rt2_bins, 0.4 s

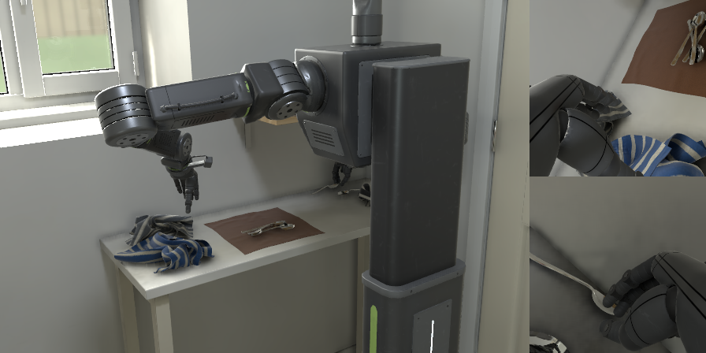R 593 -374 831, 29 2 -96, 96 5 29, 10, tips 12 28 104, 21 51 106, 5 50 105, -8 35 55, -18 32 49. L 382 281 951, 0 0 -100, -82 57 0, 81, tips 13 10 103, 18 -89 104, 3 -90 105, -11 -90 102, -24 -88 86. Base. Camera -877 833 1420, 82 -50 -29, -53 -85 -3

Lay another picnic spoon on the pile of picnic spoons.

0 136 129 129 128 128 128 189 129 125 129 128 132 128 128 132 128 128 127 128 128 128 128 128 128 128 128 128 128 0 128 128 128 128 128 128 128 128 128 128 128 128 128 128 128 128 128 128
